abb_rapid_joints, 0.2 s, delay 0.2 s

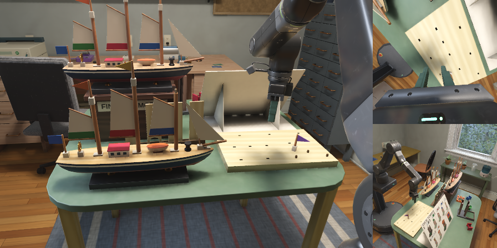R joints 7 51 71 0 59 -66, 609 -130 179, 0 0 -100, 86 -51 -1, 32. Torso joints 511. Base. Camera -97 303 524, 88 -18 -44, -19 -98 2
MoveAbsJ [6.5,50.5,71.5,0.1,59.2,-65.7], vmax, fine, tool0;
g_MoveTo 31.6;
Set_torso [510.9];
Set_base [0.0,0.0,0.0];

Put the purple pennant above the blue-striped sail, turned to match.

MoveAbsJ [15.1,57.5,65.0,-0.1,58.5,-59.5], vmax, fine, tool0;
Set_base [0.0,0.1,0.0];
